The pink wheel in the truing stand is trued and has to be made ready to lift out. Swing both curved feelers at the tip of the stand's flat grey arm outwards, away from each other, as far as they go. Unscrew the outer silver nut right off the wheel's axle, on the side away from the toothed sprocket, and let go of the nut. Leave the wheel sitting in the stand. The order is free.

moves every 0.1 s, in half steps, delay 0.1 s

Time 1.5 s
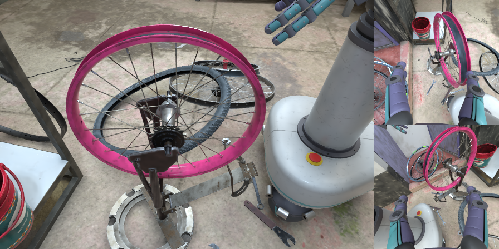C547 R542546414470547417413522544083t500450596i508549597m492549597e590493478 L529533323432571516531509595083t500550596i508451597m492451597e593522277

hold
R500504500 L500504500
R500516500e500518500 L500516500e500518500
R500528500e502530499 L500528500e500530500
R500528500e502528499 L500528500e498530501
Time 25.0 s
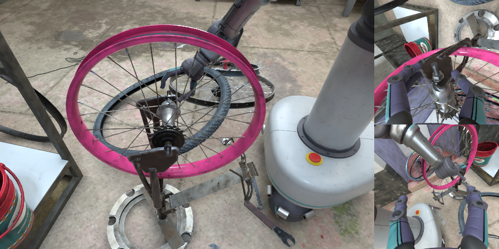C547 R541551414470547417413522544083t500450596i508549597m492549597e590499478 L490600369432568472573562472043t500528596i508473597m492473597e545528358

hold
hold
hold
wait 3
L497456502
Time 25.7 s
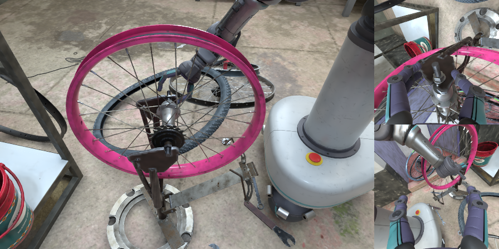C547 R541551414470547417413522544083t500450596i508549597m492549597e590499478 L489601368432568472573562472043t500528596i508473597m492473597e545528358

L489422502
L469452499
L452502498
L470518496
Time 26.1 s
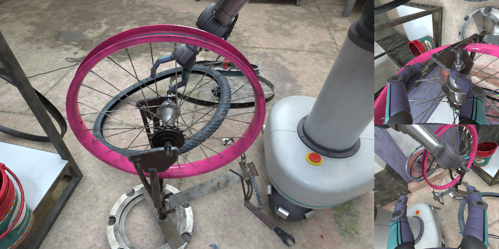C547 R541551414470547417413522544083t500450596i508549597m492549597e590499478 L483592368432568472574562472043t500528596i508473597m492473597e544524356

L501510497
L516506500
L517506502
L517506502
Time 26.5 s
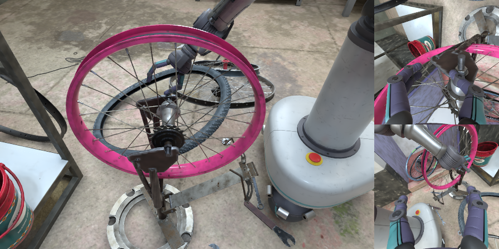C547 R541551414470547417413522544083t500450596i508549597m492549597e590499478 L485594368432568472573562472038t500523596i508473597m492473597e545525357

L516508500t500506500
L512512500t500508501
L504518500t500511501
L495528499t500513501
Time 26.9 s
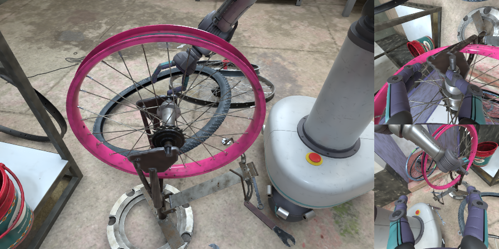C547 R542551414470547417413522544083t500450596i508549597m492549597e590499478 L487595369432568472573562472032t500517594i508473597m492473597e545525357

R500500500 L487536498t500517502
L505534497t500522503
L527518498t500528504
L525480499t500534504
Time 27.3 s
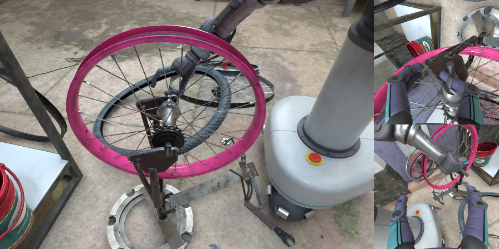C547 R542551414470547417413522544083t500450596i508549597m492549597e590499478 L487598368432567472573562472023t500508591i508473597m492473597e545527358

L510444501t500540503
L473460497t500537498
L452502498t500503499
L482522497t500489501
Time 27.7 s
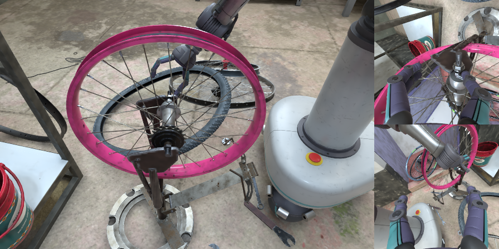C547 R542551414470547417413522544083t500450596i508549597m492549597e590499478 L484592369432568472574562473062t500546594i508473597m492473597e544524357

L523520496500500500500t500482502
L526520497t500482502
L509518499t500487500
L493524500t500491500
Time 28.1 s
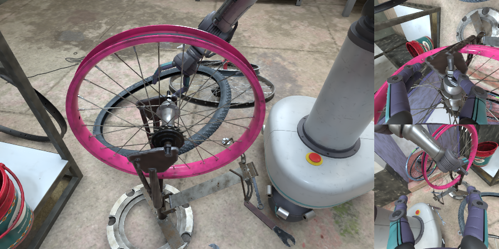C547 R542551414470547417413522544083t500450596i508549597m492549597e590499478 L487596368433569472574561473044t500529596i508473597m492473597e545525357

L484530500
L500522500
L523504500
L522460501t500498500
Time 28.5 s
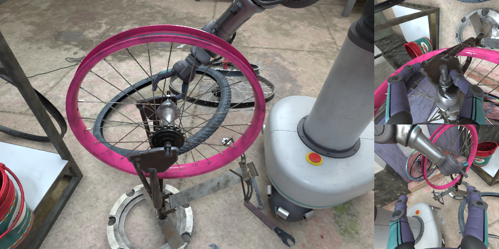C547 R542551414470547417413522544083t500450596i508549597m492549597e590499478 L488600368432568472574562473038t500523596i508473597m492473597e545529358

L503426501t500503500
L470454501t500505500
L452504500
L483524498
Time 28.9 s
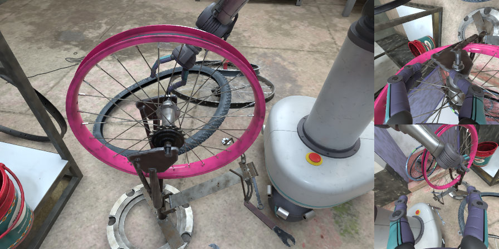C547 R541551414470547417413522544083t500450596i508549597m492549597e590499478 L483593368433568472574562473042t500527596i508473597m492473597e544524357

L524520498
L530516499
L513518499t500506501
L495526499t500511502
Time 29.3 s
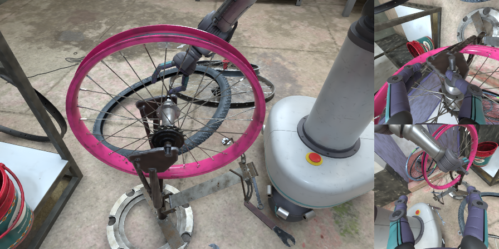C547 R542551414470547417413522544083t500450596i508549597m492549597e590499478 L487595368432568472573562473032t500517594i508473597m492473597e545525357

L487534498t500515502
L505532497t500520503
L529524497t500526504
L528522500t500532504
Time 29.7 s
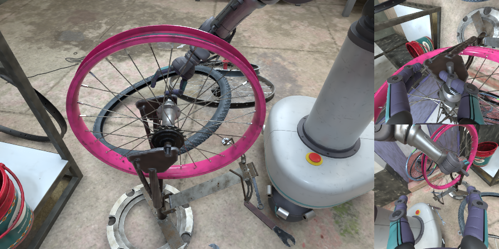C547 R542551414470547417413522544083t500450596i508549597m492549597e590499478 L487598368432568472573562472022t500507590i508473597m492473597e545528358

Lt500539504
Lt500545503
Lt500549501
Lt500549500
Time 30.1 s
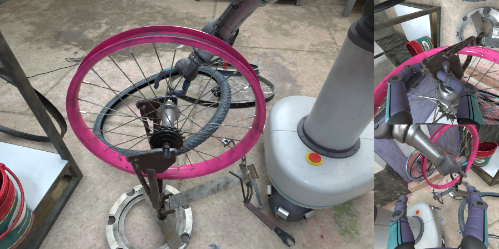C547 R542551414470547417413522544083t500450596i508549597m492549597e590499478 L488598368431567472573563472022t500507591i508473597m492473597e545527358

hold
hold
Lt500547499
L515522505
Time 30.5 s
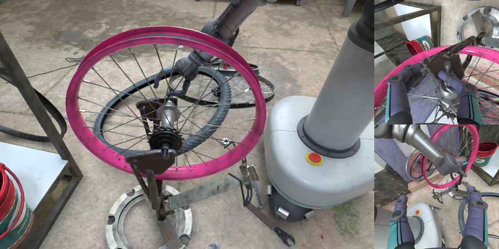C547 R542551414470547417413522544083t500450596i508549597m492549597e590499478 L487598367431567471573563472024t500508591i508473597m492473597e545527358

hold
hold
hold
hold
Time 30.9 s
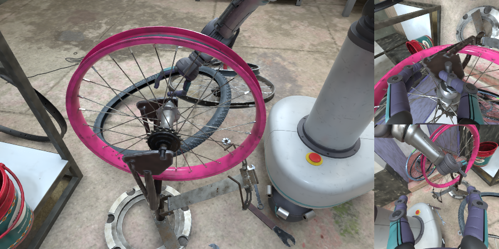C547 R542551414470547417413522544083t500450596i508549597m492549597e590499478 L488598367431567471573563472024t500509591i508473597m492473597e545527358

hold
hold
hold
hold
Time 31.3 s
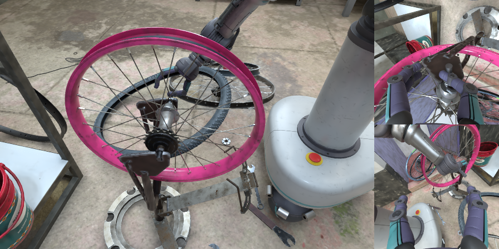C547 R542551414470547417413522544083t500450596i508549597m492549597e590499478 L488598367431567471573563472025t500509592i508473597m492473597e545526358

hold
hold
hold
hold
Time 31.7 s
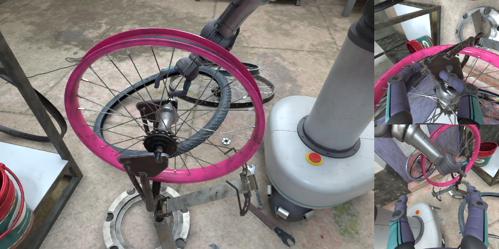C547 R542551414470547417413522544083t500450596i508549597m492549597e590499478 L488598367431567471573563472025t500510592i508473597m492473597e545526358

hold
hold
hold
hold
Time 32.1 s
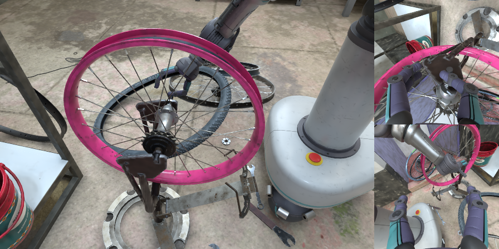C547 R542551414470547417413522544083t500450596i508549597m492549597e590499478 L488598367431567471573563472025t500510592i508473597m492473597e545526358

hold
hold
hold
hold
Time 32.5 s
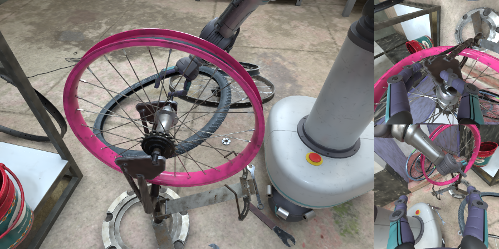C547 R542551414470547417413522544083t500450596i508549597m492549597e590499478 L488598368432567472573562472026t500511592i508473597m492473597e545526358

hold
L498508497t500512499
Lt500485503
Lt500479504
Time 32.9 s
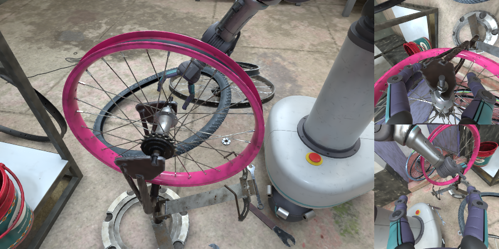C547 R541551414470547417413522544083t500450596i508549597m492549597e590498478 L489601368433568472574562473055t500540595i508473597m492473597e545528358

Lt500484502
Lt500491500
hold
hold
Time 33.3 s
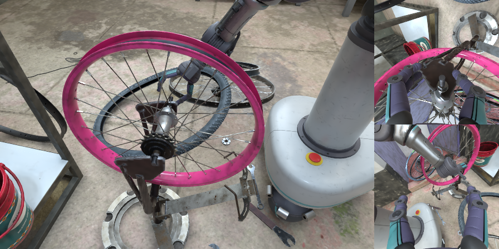C547 R541551414470547417413522544083t500450596i508549597m492549597e590498478 L489601368432568472574562473043t500528596i508473597m492473597e545528358

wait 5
Li500495500
Li500486500
hold
L500498500i500483498
Li500485497
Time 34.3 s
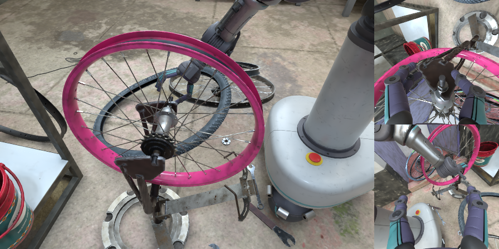C547 R541551414470547417413522544083t500450596i508549597m492549597e590499478 L489601368432568472574562473049t500528596i508461597m492473597e545528358

Li500487497
Li500489497
Li500491496
Li500491495
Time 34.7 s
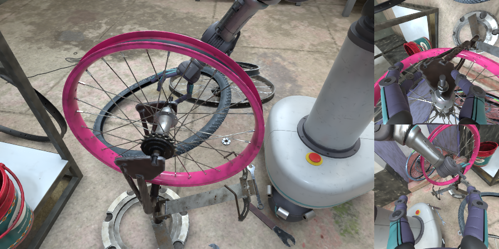C547 R542551414470547417413522544083t500450596i508549597m492549597e590499478 L489601368432568472574562473057t500527596i508445594m492473597e545528358

Li500493496
hold
hold
L502500487511500507500e498486501
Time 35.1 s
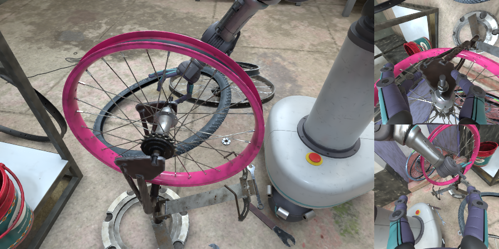C547 R542551414470547417413522544083t500450596i508549597m492549597e590499478 L489601368432568472574562473061t500527596i508437589m492473597e545528358

L503502477522502515500e494480494
L504504470522502515500e492484482
L504504470518502511500
L502502483510502506500
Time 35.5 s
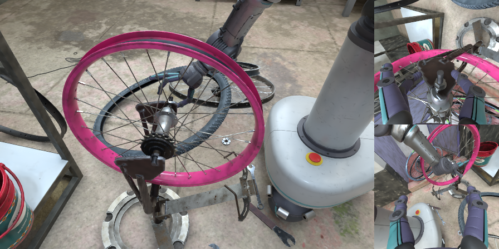C547 R542551414470547417413522544083t500450596i508549597m492549597e590499478 L490601363426565483567572481061t500527596i508437589m492473597e544525355

hold
hold
hold
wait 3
L506512494
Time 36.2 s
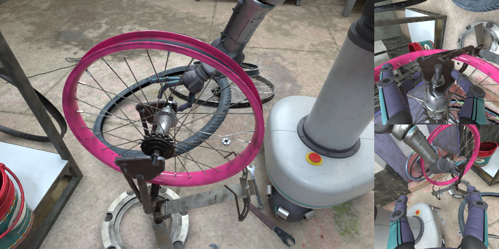C547 R542551414470547417413522544083t500450596i508549597m492549597e590499478 L490601362425565484566573482061t500527596i508437589m492473597e544525354

L511524491501500502500
L512522493
L512510497
L511500498
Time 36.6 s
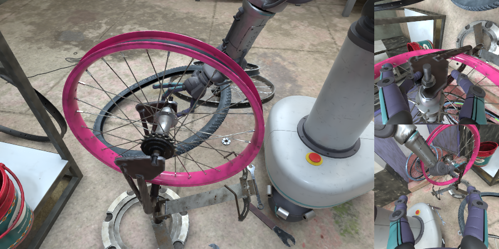C547 R542551414470547417413522544083t500450596i508549597m492549597e590499478 L492605361425564485566573483061t500527596i508437589m492473597e544528353

L509494499
L509492499
L507492500
L509494499
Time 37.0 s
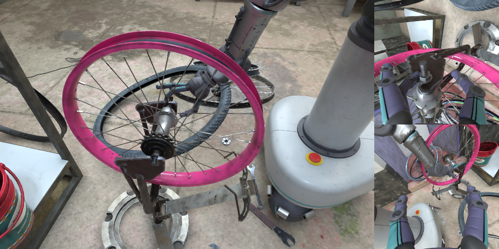C547 R542551414470547417413522544083t500450596i508549597m492549597e590499478 L494604361425564485566573482062t500527596i508437589m492471597e544526354

L509496499
hold
L502498499
hold
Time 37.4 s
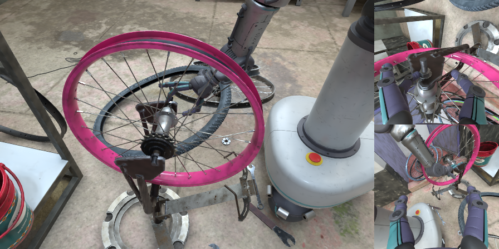C547 R542551414470547417413522544083t500450596i508549597m492549597e590499478 L495603361425564485566573483062t500527596i508437589m492471597e543525353

hold
L504500500
L509500499
L511502498
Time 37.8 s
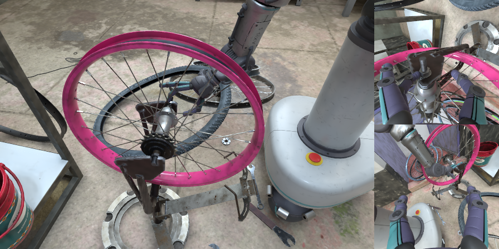C547 R542551414470547417413522544083t500450596i508549597m492549597e590499478 L496603361425564485566573482062t500527596i508437589m492471597e543524353

L511506498
L511510498
L508510498
L504508500
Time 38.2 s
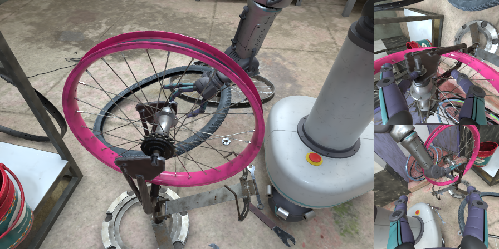C547 R542551414470547417413522544083t500450596i508549597m492549597e590499478 L498605360425564485566573483065t500527596i508437589m492466597e543525354

hold
L500502500
hold
L500504500
L502508499
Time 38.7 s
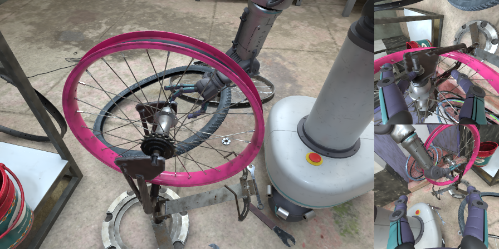C547 R542551414470547417413522544083t500450596i508549597m492549597e590499478 L498605360424564485565574483065t500527596i508437589m492464596e544526354

L506514499
L506516499
L504516500
L503514501
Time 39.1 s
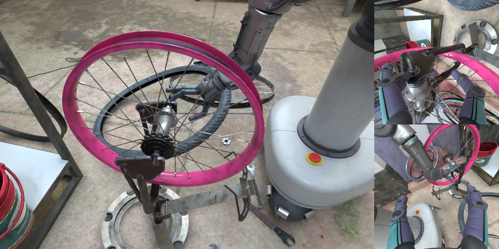C547 R542551414470547417413522544083t500450596i508549597m492549597e590499478 L499607360424563484565574483069t500527596i508437589m492457595e544527354

hold
hold
L498506501500500496500
hold
hold
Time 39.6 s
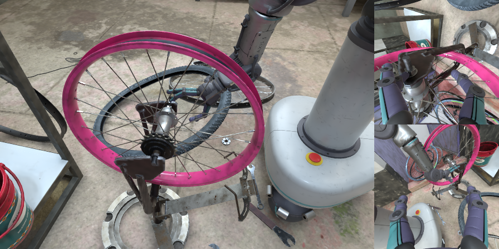C547 R542551414470547417413522544083t500450596i508549597m492549597e590499478 L499608360424563484565574483070t500527596i508437589m492455594e544528354

L507482500
L507460500
L468460505
L432476510
